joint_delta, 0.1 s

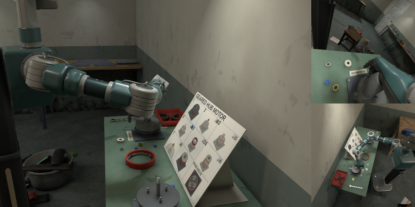R joints 74 40 -85 93 113 -73 -75, 469 -46 97, 1 0 -100, -52 85 0, 56, tips 15 -1 125, 15 95 126, 6 44 74, -10 40 66, -21 39 59. Torso joints 737. Base. Camera -41 -1104 585, 47 82 -32, 87 -50 1

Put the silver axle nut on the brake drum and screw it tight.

R501520483526502517499497t500502500i500498500m500500501r500500501l500500500 T499 B500500500
